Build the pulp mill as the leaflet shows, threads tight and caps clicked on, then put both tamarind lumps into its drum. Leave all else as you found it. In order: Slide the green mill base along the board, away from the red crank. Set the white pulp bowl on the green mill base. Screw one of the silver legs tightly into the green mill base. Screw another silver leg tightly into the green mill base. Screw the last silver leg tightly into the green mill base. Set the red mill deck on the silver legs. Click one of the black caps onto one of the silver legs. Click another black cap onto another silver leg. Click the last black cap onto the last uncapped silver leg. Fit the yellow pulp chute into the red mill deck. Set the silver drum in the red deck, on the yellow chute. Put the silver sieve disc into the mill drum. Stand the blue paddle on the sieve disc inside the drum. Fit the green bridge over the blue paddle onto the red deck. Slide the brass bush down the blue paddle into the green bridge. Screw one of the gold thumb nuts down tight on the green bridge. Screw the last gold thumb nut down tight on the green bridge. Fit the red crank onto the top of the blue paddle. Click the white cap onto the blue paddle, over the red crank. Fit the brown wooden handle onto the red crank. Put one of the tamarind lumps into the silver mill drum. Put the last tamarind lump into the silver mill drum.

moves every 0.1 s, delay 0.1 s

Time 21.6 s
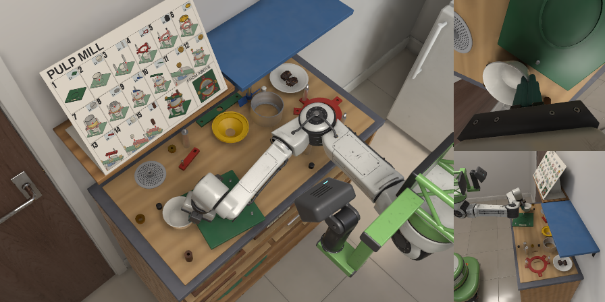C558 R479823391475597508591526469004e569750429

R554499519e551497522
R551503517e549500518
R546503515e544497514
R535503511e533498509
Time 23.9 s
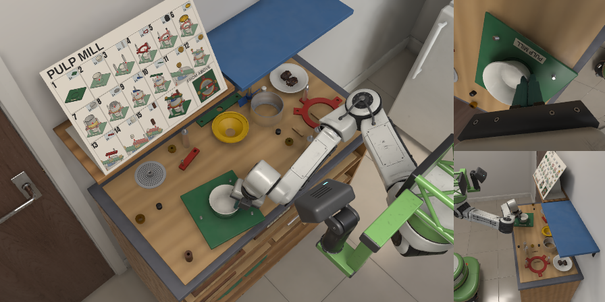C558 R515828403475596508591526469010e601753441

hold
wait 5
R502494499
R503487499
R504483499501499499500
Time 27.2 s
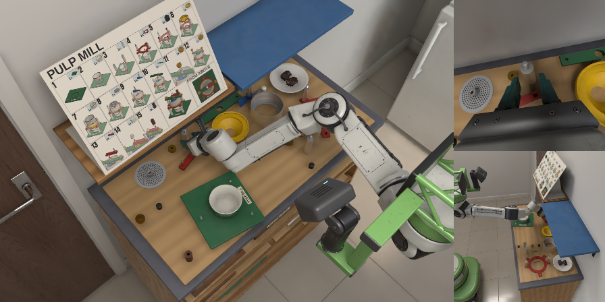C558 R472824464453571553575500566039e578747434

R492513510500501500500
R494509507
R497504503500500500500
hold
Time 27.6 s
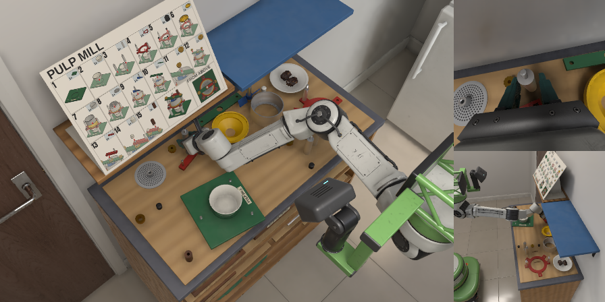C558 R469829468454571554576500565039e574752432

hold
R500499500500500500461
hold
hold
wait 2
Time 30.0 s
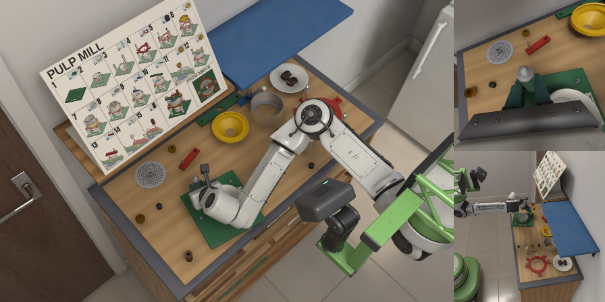C558 R482817413467571563589500546023e564743426

R507498459500502500500e481504485
R505500472
R502499487500501500500
R501500495
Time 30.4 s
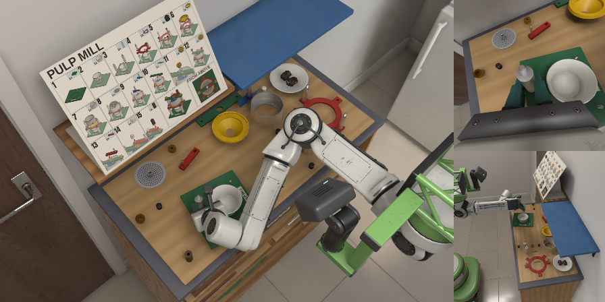C558 R484817398469571563590500544023e556745420

hold
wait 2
R500500500
R500502499502500500500
R500504499503500501500
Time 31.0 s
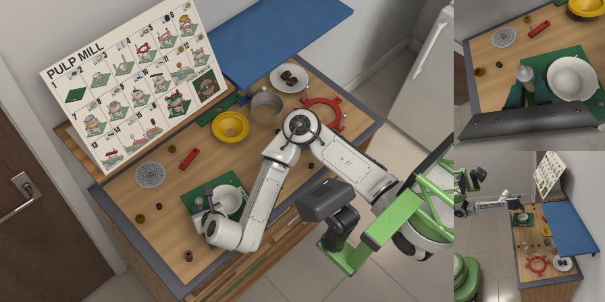C558 R484817397469571563590500544023e556746420

R500505499503500502500
R500505499503500502500
R501505498
R501505499501500500500
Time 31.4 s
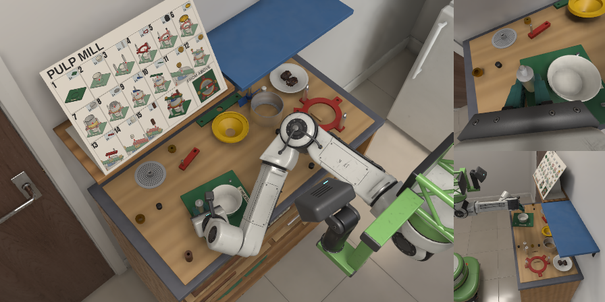C558 R484819397467567567590500544023e554747418

R500505500
R500505500
R500505500
R500506500
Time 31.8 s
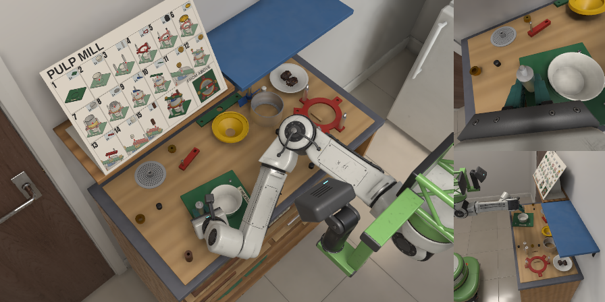C558 R484821396468567567590500544023e554749418

R500506499
R501505499
R500503500
R500502500500500500500
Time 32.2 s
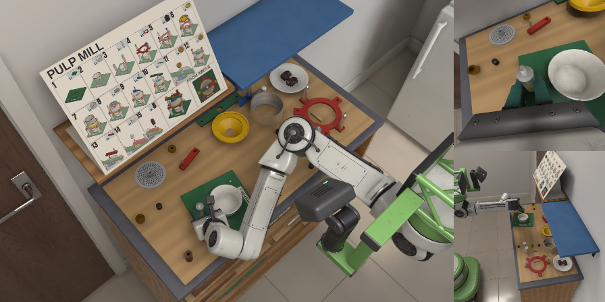C558 R484824397468567567590500544023e553751417

hold
R500500500
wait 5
R500500500500500500513
hold
hold
hold
hold
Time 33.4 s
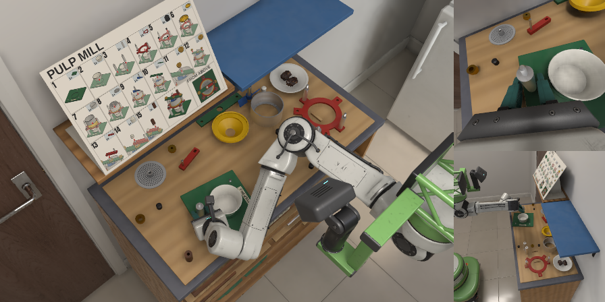C558 R484824397468567567590500544032e553751417

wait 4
R500499500498500499500
R500499499493500497500
R500498500487500493500
R501498500481500490500
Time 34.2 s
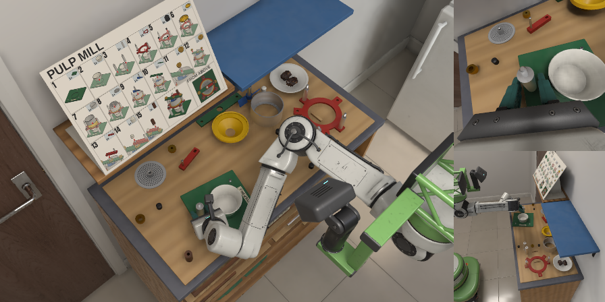C558 R484824397468568566590500544036e554751418

R501498499477500488500
R501497498475500488500
R501497498475500488500
R501497498475500488500
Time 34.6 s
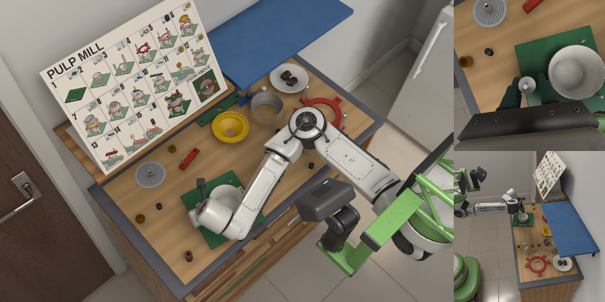C558 R484823396482590539590499544036e561749424

R501497498477500489500e507501505
R501497498481500491500
R501498499487500494500
R501499499492500496464
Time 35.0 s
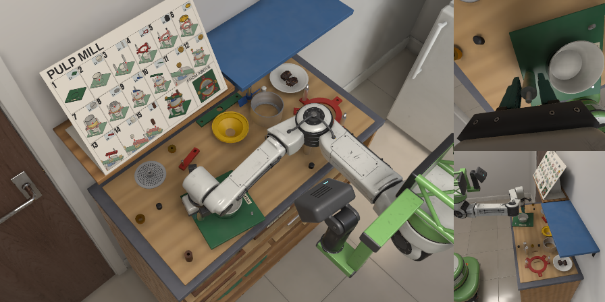C558 R485822395496600508590500544036e564750426

R500500499496500498500
R500500499
hold
hold
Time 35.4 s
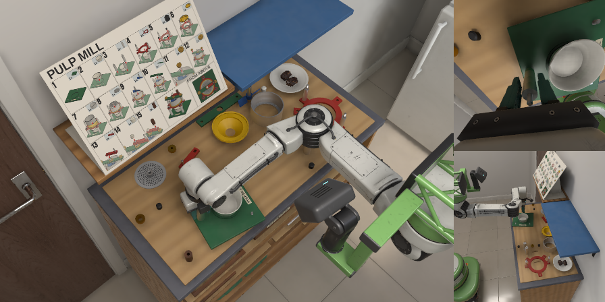C558 R485822395500600500590500544031e564751426

hold
hold
hold
R500500500500515500500
R500500500500531500500e501501500
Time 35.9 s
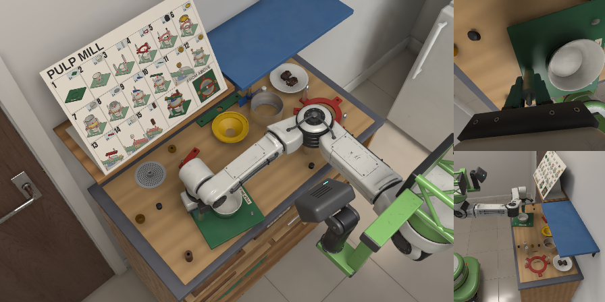C558 R485822395500600500590500544023e564751426

R499500500500544500500
R499500500500551500500e499503499
R500500500500555500500
R500500500500556500500e500503500
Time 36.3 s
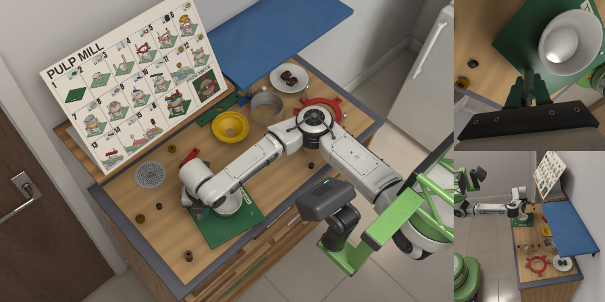C558 R485822395500600500599500488023e564752426

R500500500500557500500
R500500500500557500500e498502499
R500500500500557500500
R500500500500556500500
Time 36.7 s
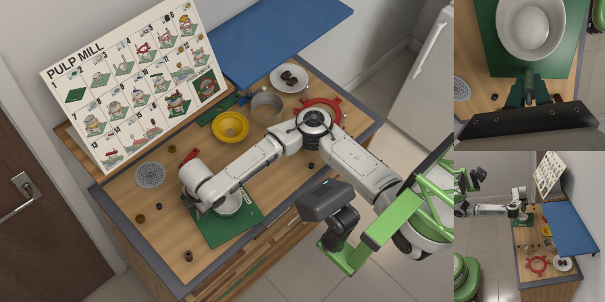C558 R485822395500600500567500426023e564754426

R500500500500556500500e499505499
R500500500500556500500
R500500500500557500500e501503500
R501500500499557500500
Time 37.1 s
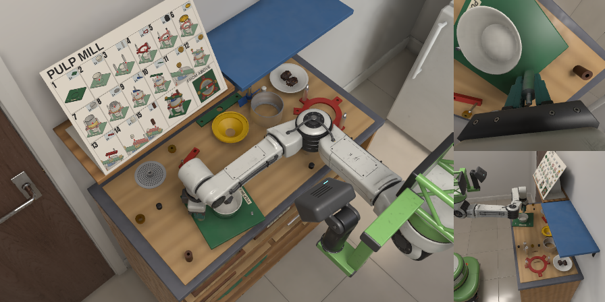C558 R485822395500600500492500400023e565756426

R501500500499556500500
R500500499500556500500e500506499
R500500499499557500500
R500500499499557500500e502506500
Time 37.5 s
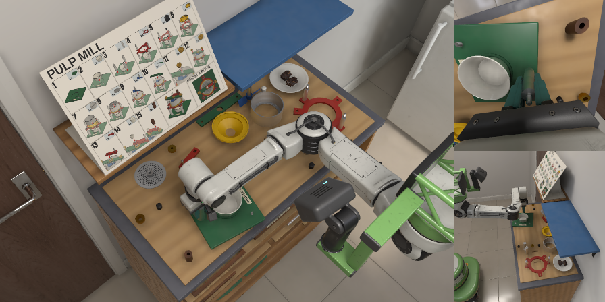C558 R485822396500600500416500446023e565758426

R500500499500556500500
R500500499500555500500e501507499
R500500499499549500500
R500500499500539500500
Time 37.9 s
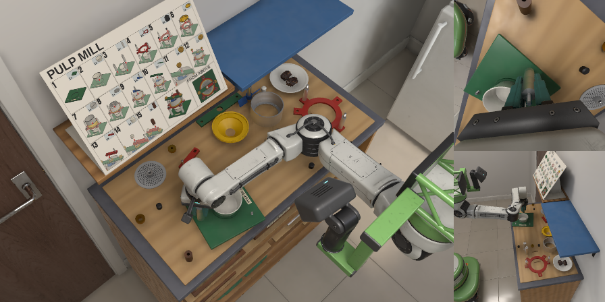C558 R485822396500600500401500514023e565761425

R500500499500522500500
R499500499500508501500e499499500
hold
hold
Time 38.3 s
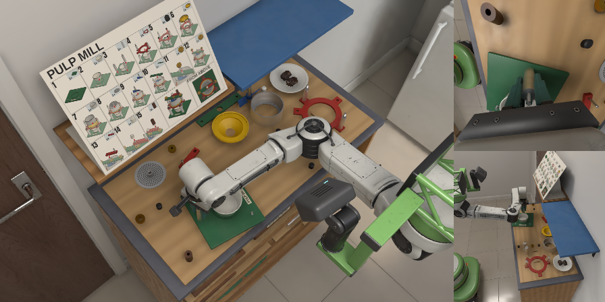C558 R485822396500600500418500557023e566763425

hold
R500500500500500500500
hold
hold
hold
R500500500500500500511
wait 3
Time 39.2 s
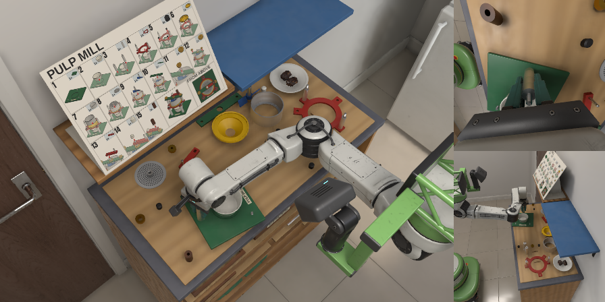C558 R485822396500600500418500557026e566763425

hold
hold
R500499499500494500500
R500499499500481500500
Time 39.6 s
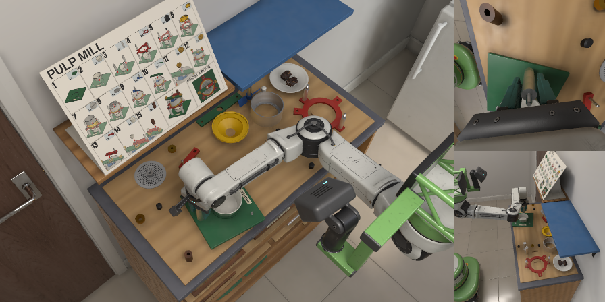C558 R485822396500600500418500557034e566763425

R499500499500467501500
R499500500500455500500e500493501
R500500500500448500500
R500499500500445500500e499491501
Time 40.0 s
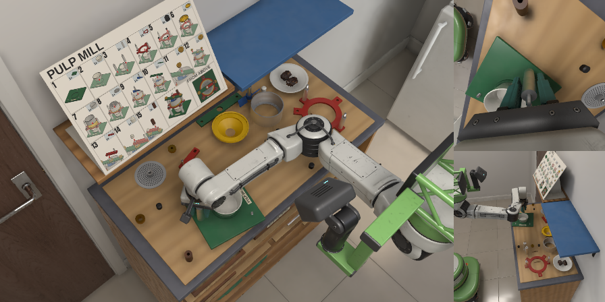C558 R485822395500600500400500508034e565761425

R501500500500445500500
R500499500500445500500e499492501
R501500500500445500500
R500499500500445500500e500492501
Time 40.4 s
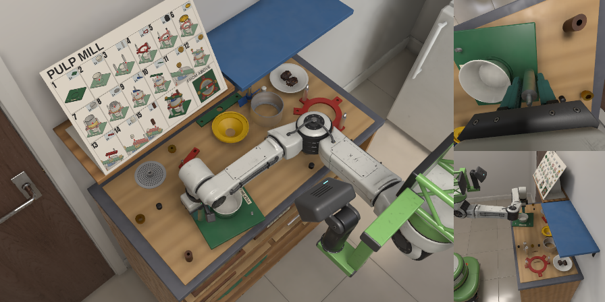C558 R485823395500600500424500435034e565758426

R500500500500445500500
R500499500500445500500
R500500500500445500500e499495500
R500499500500445500500
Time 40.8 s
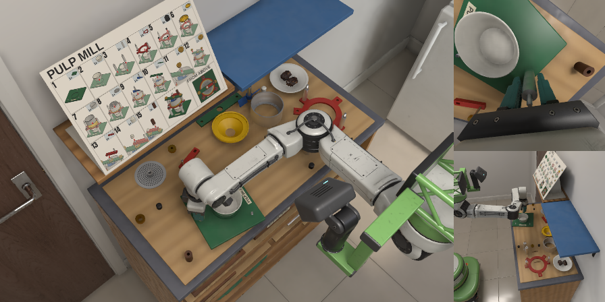C558 R485823395500600500484500401034e565756426

R500500500500445500500e499494500
R500500500500445500500
R500499500501444500500e499493500
R501499500500444500500
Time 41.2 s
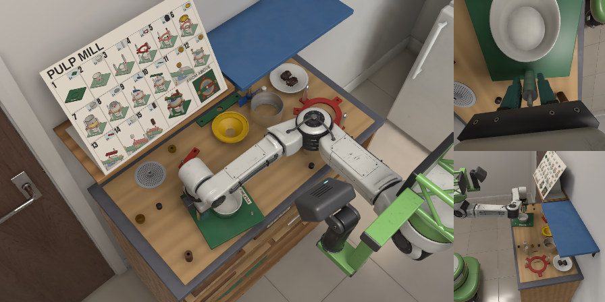C558 R485823395500600500567500426034e565754426

R501499500500445500500e499496500
R500500500500445500500
R500500499500445500500e500496500
R500500500500445500500
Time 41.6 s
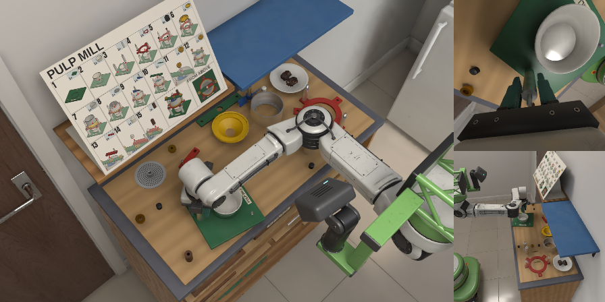C558 R485822395500600500600500497034e564752426

R500499500500445501500e501494501
R500499500500445501500
R500499500500445500500
R500500500500445500500e500498500
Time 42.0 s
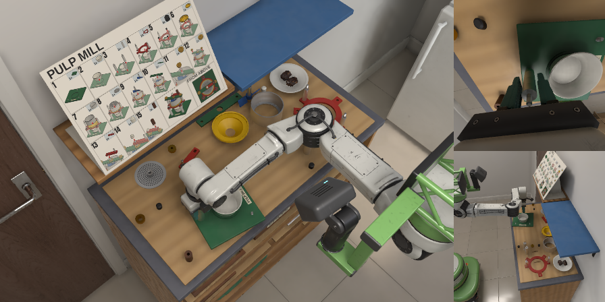C558 R485822395500600500572500569034e564751426

R500500500500445500500
R500500500500445500500e500496500
R500500500500448500500
R500499500500455500500e500497500
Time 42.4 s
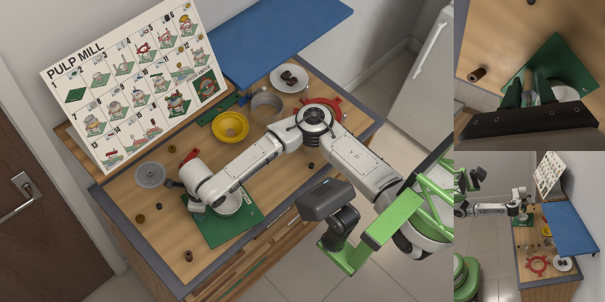C558 R485823395500600500511500599034e564750426

R501499500500466500500
R500500500500482500500
R500500500
hold
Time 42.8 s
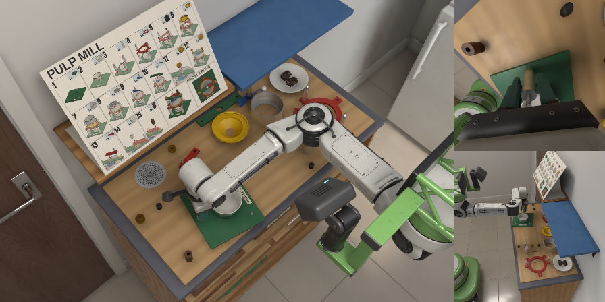C558 R485823396500600500462500593034e564749426

R501499499500500500466
hold
hold
hold
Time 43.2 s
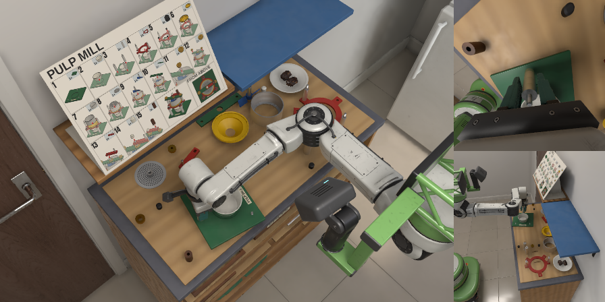C558 R485822395500600500462500593034e564749426

hold
hold
R500500500
hold
R500500500500506500500
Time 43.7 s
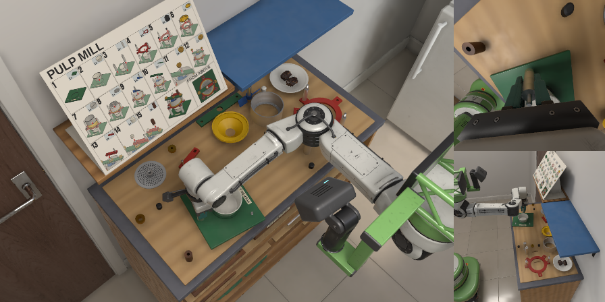C558 R485822395500600500462500593023e564749426

R500500500500519500500e500499500
R500500500500533500500
R500500500500545500500e500502500
R500500500500552500500
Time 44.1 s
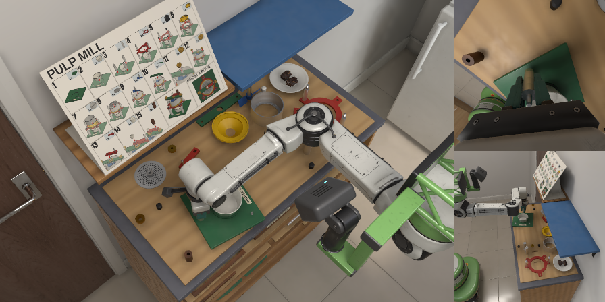C558 R485822395500600500487500599023e564749426

R500500500500555500500e500502500
R500500500500555500500
R500500500500555500500e500502500
R500500500500555500500
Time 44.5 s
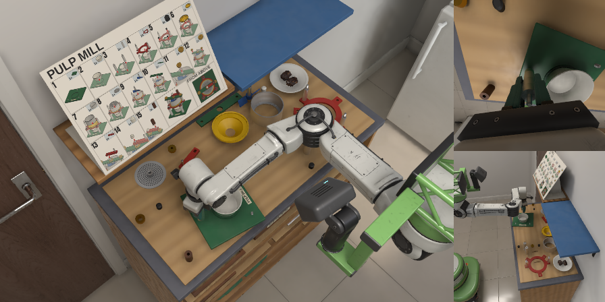C558 R485823395500600500551500586023e564750426

R500500500500555500500e500501500
R500500500500555500500
R500500500500555500500
R500500500500556500500e500502500
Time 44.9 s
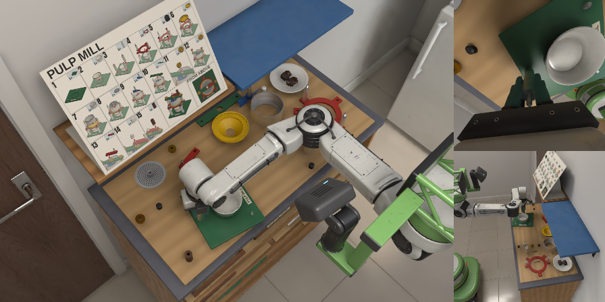C558 R485823395500600500597500524023e564751426

R500500500500556500500
R500500500500555500500
R500500500500555500500e501504500
R500500500500555500500
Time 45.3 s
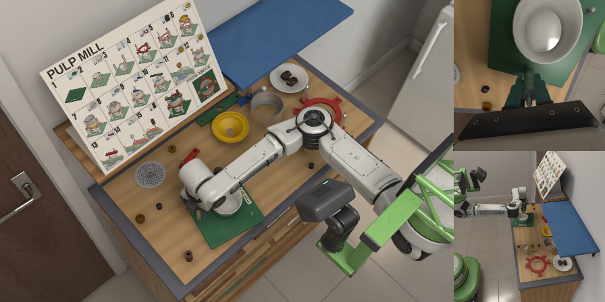C558 R485823395500600500579500439023e564753426

R500500500500555500500
R500500500500555500500e501504500
R500500500500555500500
R500500500500555500500e501504500
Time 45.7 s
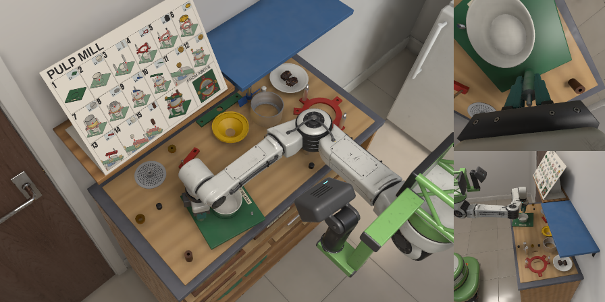C558 R485823395500600500521500402023e565755426

R500500500500556500500
R500500500500556500500e502506500
R500500500500555500500
R500500500500555500500e502505500
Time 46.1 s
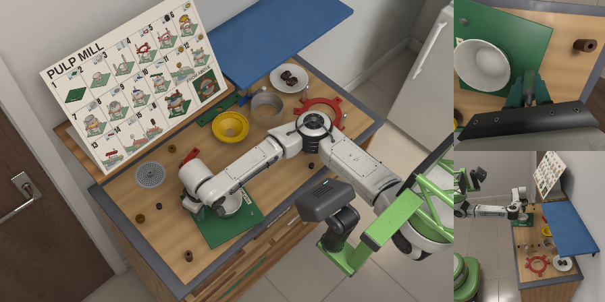C558 R485823395500600500437500423023e565758426

R500500500500555500500
R500500500500555500500e502506500
R500500500500555500500
R500500500500552500500e500506499
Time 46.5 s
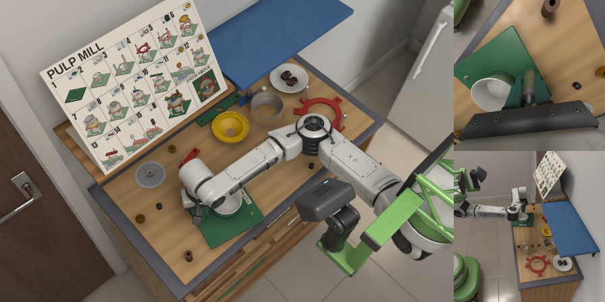C558 R485823395500600500400500491023e565760426

R500500500500545500500
R500500500500534500500
R500500500500518500500
hold
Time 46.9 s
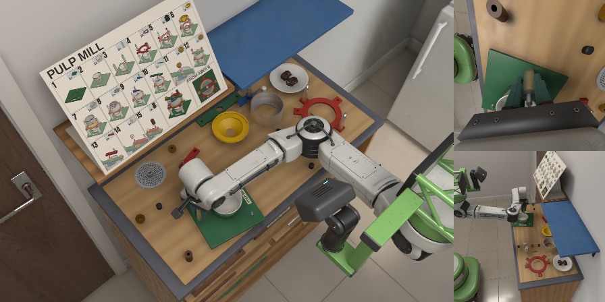C558 R485823395500600500413500549023e565763425

hold
R500499500500500500511
hold
hold
hold
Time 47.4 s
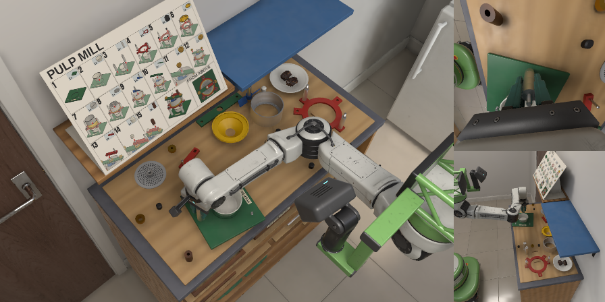C558 R485823395500600500418500557023e566763425

hold
hold
R500500500500499500500
R500500500500488500500
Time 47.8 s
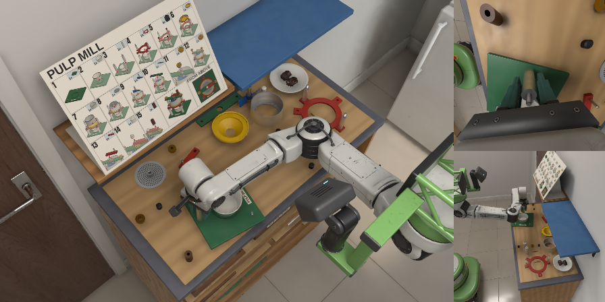C558 R485823395500600500418500557034e566763425

R500500500500474500500e500494501
R500500499500460500500
R500500499500451500500e501491502
R501500500500446500500
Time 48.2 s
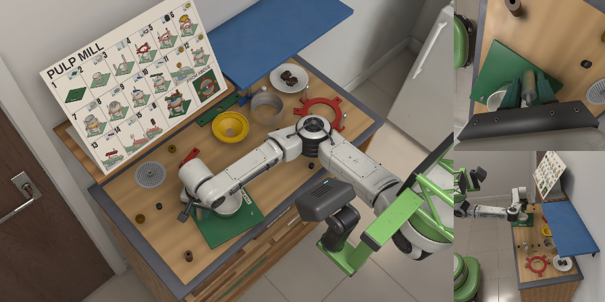C558 R485823395500600500402500517034e565762425

R500499501500445500500e501491502
R500499500500445500500
R500499500500445500500
R500500500500445500500e498493500
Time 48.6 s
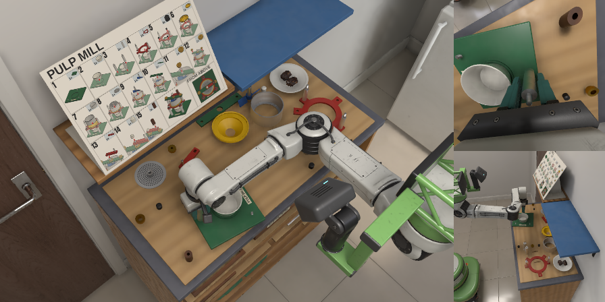C558 R485823395500600500418500442034e565758426

R500500500500445500500
R500499499500445500500
R501500500500445500500e498493500
R501500500500445500500
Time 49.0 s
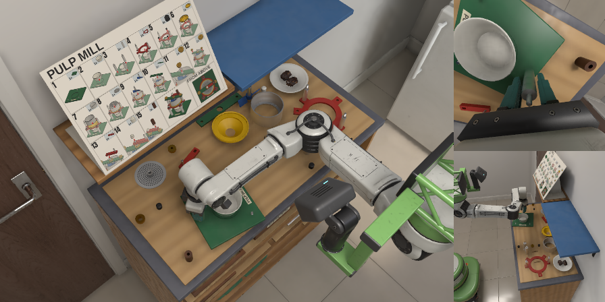C558 R485823395500600500484500401034e565757426

R500499500500445500500
R500499500500445500500e499495500
R500499500500445500500
R500499500500445500500e499494500
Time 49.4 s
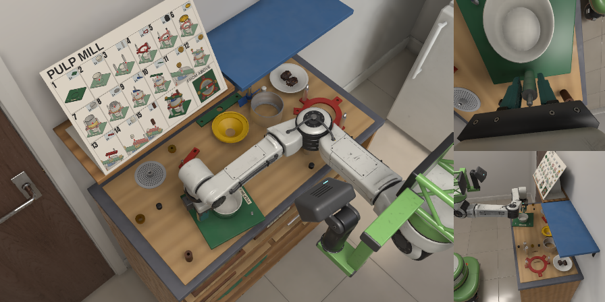C558 R485823395500600500560500420034e564754426

R500500500500445500500
R500500500500445500500e500496500
R501500500500445500500
R500499500500445500500e499494500
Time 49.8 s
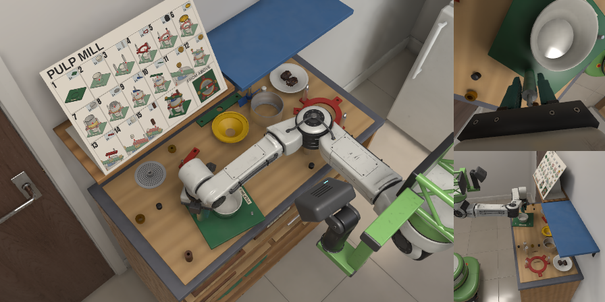C558 R485823395500600500599500486034e564752426

R500500500500445500500
R500499500500445501500
R500499500500444501500e501496501
R500500500500444500500
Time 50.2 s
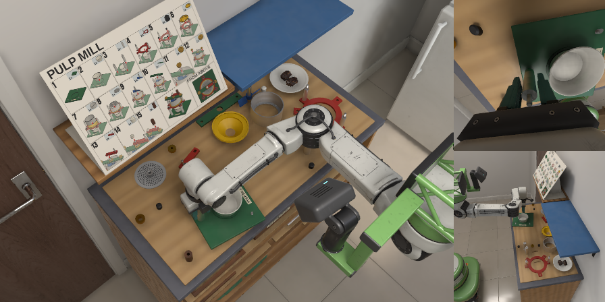C558 R485823395500600500579500561034e564751426

R500500500500445500500e500495500
R501500499500445500500
R500499500500446500500
R500500500500451500500e500497500
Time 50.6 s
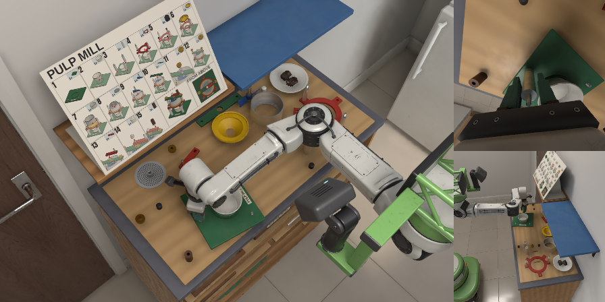C558 R485823395500600500521500598034e564749426

R500500500500459500500
R500499499500475500500
R500499500500490500500
hold
